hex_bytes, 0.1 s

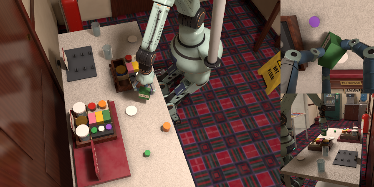R 23 1139 789, 0 100 0, -28 0 -96, 45, tips 0 -14 143, 35 16 146, -35 17 146. Base. Camera 1260, 0 83 55, 100 0 0

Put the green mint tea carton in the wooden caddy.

7AC73F7487EF80194BC9F8007F4804800800800800800800800800800
